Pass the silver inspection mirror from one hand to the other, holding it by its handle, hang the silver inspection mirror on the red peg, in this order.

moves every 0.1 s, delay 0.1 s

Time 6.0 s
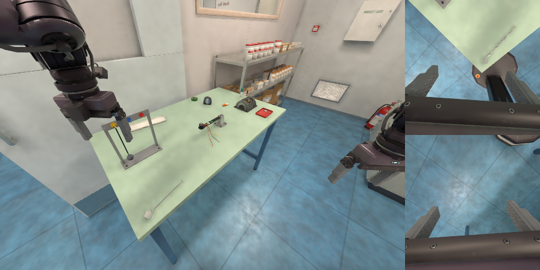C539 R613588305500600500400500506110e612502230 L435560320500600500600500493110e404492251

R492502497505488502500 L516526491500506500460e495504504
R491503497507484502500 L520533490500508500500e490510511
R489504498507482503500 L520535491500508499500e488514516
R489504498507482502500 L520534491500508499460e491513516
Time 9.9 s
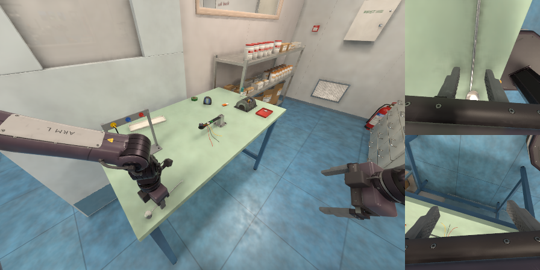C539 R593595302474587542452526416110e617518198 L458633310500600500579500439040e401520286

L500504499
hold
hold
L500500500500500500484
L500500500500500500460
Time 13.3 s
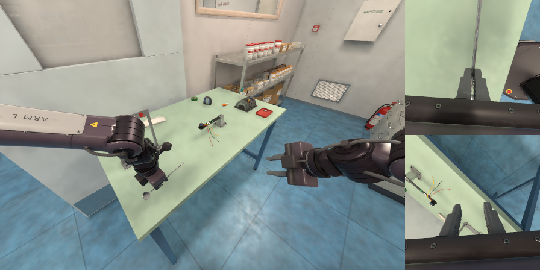C539 R554589322466576555491556418032e632554234 L458617321500599516575511435003e399514279

R454491523512488494500e485510554 L501485524511504501500
R454491522512489494500 L501485523511504501500
R454491522513489494500 L501484523511504501500
R454491522513489494500e475502543 L501484523511504501500e500498501
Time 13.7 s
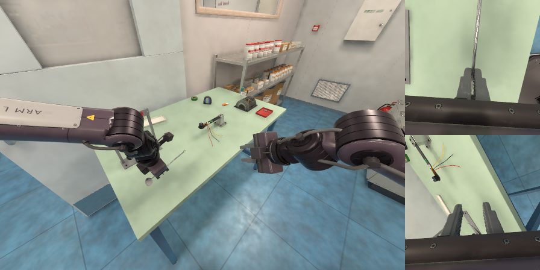C539 R534585332462569562511570429032e625558258 L459610331499595532570523433003e400512277

R454491522513490493500e473500540 L502484523511504502500e497503503
R454491522513490493500 L502483523511504502500e498504503
R454491522513490493500 L502482523511504502500e501501501
R454491522513490493500e467507531 L503480522511504502500e503497501
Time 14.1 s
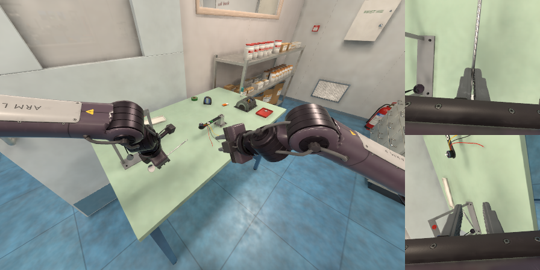C539 R516582341459561567527579445032e613559276 L460604341499589545566534433003e400513278

R455491522514491493500 L504480522511503502500
R457491522513492493500 L504480522511503502500e503500503
R459492521513492492500 L504481521510503502500e500506505
R466493516511494494500 L503485516508503502500e500506505
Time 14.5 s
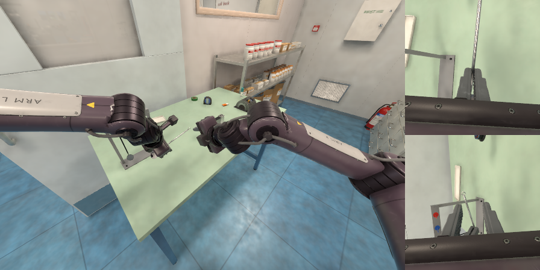C539 R494578352455552573545584468032e599560288 L461595352499580560561548437003e401512278

R477494511507496496500 L502489510506502502500e501503503
R489496505504498498500 L502493505
R498498501502499500500 L502496501
L502498499501500500500
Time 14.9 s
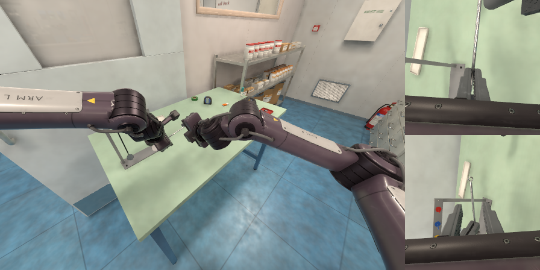C539 R485577357454547575551583479032e591559293 L462591357499575566558554439003e401513278

hold
hold
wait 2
L502500498
R502499499
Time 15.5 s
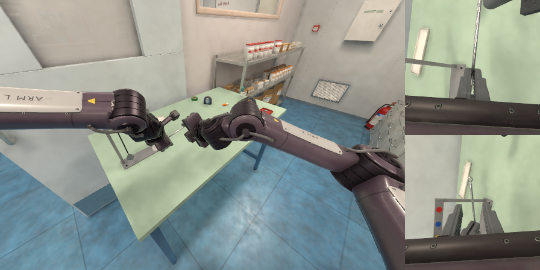C539 R485577357454547575551584479032e591559293 L462591357499575566558554440003e401513278

hold
hold
R500499499
R497502504
R493507510
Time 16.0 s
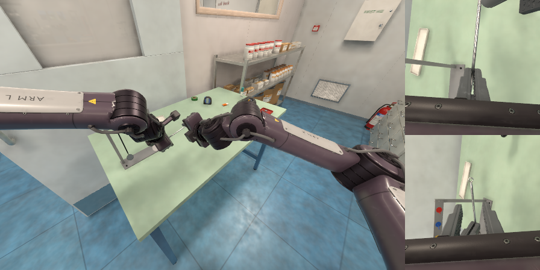C539 R485577357454547575551584479032e591559293 L462591357499575566558554439003e401513279

R490511516
R488513519
R489511516
R492507511
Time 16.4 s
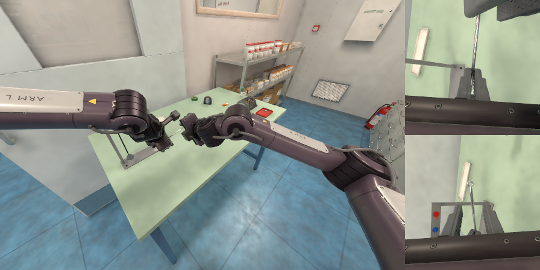C539 R482580363454547575551583479032e587561295 L462591357499575566558554440003e401513279

R496503506
R499501502
R500501500
R501500500
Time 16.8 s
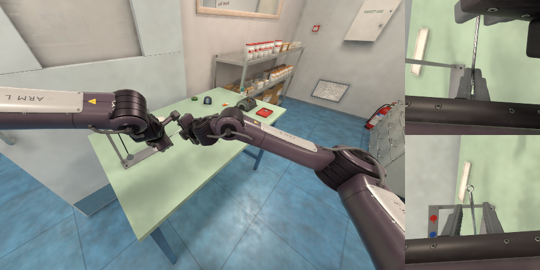C539 R478584368454547575551584479032e584562295 L462591357499575566558554440003e401513278

hold
R501499499500500500468
hold
hold
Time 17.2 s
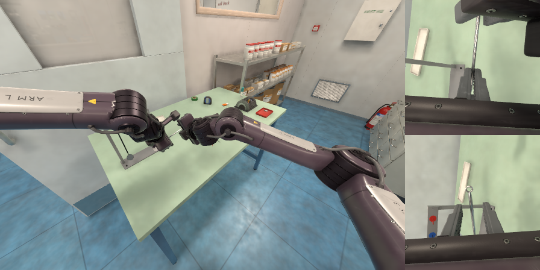C539 R478584368454547575551583479032e584562295 L462591357499575566558554440003e401513278

hold
hold
hold
hold
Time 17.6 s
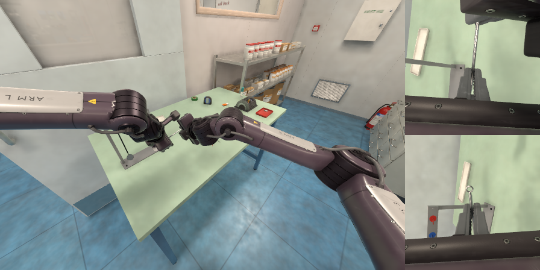C539 R478584368454547575551583479003e584562296 L462591357499575566558554439003e401513278

hold
L500499499500500500512
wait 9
L502498499
hold
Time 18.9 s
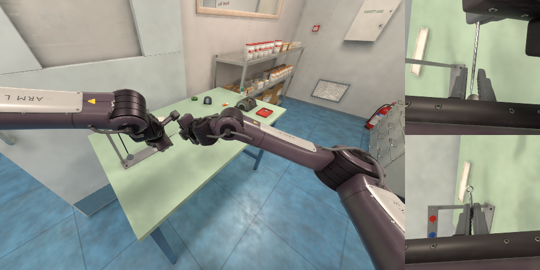C539 R478584368454547575551583479003e584562296 L462591357500575566558554439015e401513278

hold
hold
L501493492500500500510
L500484485
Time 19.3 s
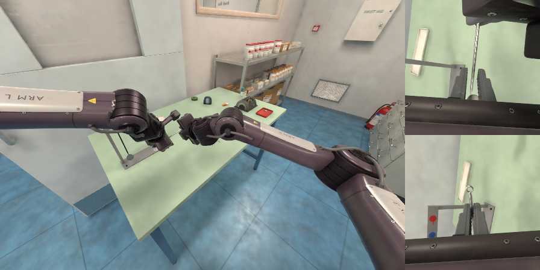C539 R478584368454547575551583479003e584562295 L462590356499575566558554439015e401513278

L496473477
R501498498 L490466472
R501497498502498498500 L481465473
R500496498505496496500 L472466476
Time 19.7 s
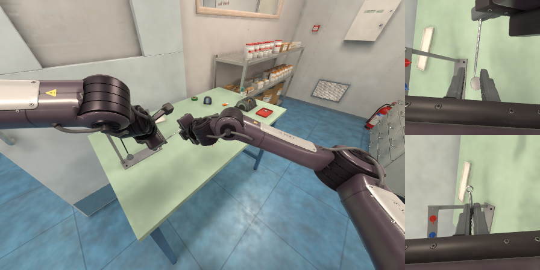C539 R478584368454547575551583479003e584562296 L459578347500575567558554439025e396510270

R499496499508493493500 L469468478
R498495499510491490500 L472471480e481505466
R497495499511490489500 L480478485e490498471
R496494498512490490500 L488486490e496497481
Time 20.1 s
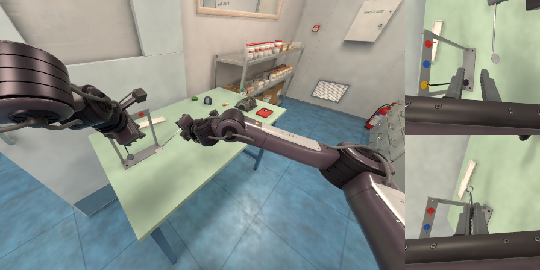C539 R478582368451544575563578496003e586560295 L447566338500575567558554439025e386514255

R495496498512490490500 L495494495e499498491
R492497499512491489500
R489497499512491489500 L500499499
R488497498512491490500
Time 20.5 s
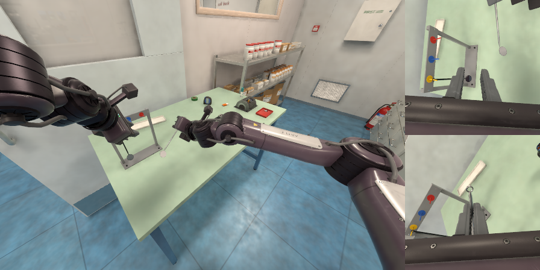C539 R474581368447538575574565519003e586556295 L444563336500575566558554439025e384513249

R486498498512492490500
R485499498513492489500
R483500498513492489500
R481501499513492490500e484489506
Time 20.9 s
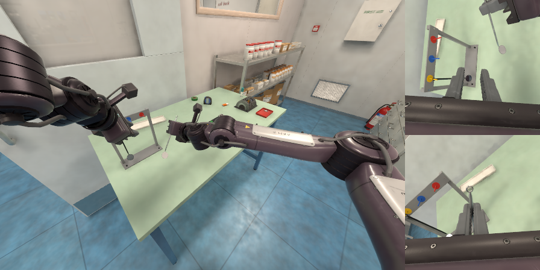C539 R467581368443533575579546540003e583552297 L444563336500575566558554439025e384513249

R479501499513492490500
R478502499513492489500
R476503498514493489500
R474503499514493490500
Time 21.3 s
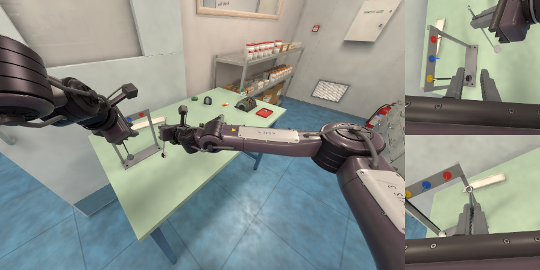C539 R457582368439528574579523556003e576548299 L444563336500575566558554439025e384513249

R472503501513494491500
R472503503512495492500 L501499499
R478502506507497495500
R486500509
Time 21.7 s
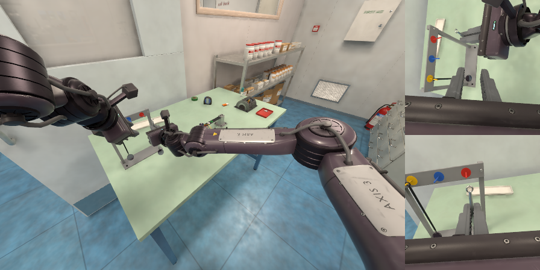C539 R445584369436523574576501565003e564546301 L444563336500575566558554439025e384513249

R495499506
R500499501500500500500
hold
hold
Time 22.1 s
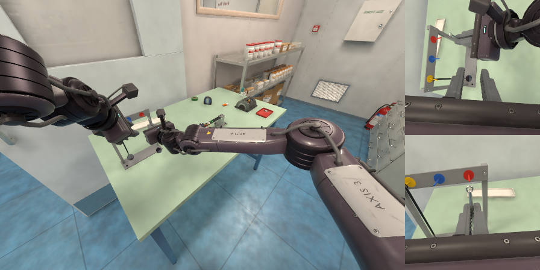C539 R442584372436523574576500566003e559547301 L445563336500575566558554439025e384513249

R498500502
R494501507
R489503511
R487504512
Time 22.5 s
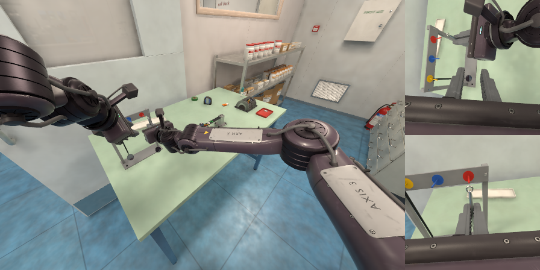C539 R440585374436523574576500565003e557547301 L444563336500575566558554439025e384513249

R491503509
R495501506
R498500503
hold
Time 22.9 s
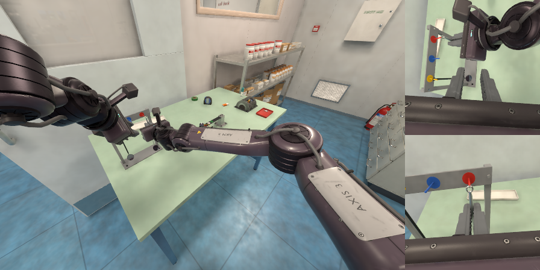C539 R436586378436523574576500565003e551550301 L445563336500575566558554439025e385513249

R500499499
hold
R501499499
hold
hold
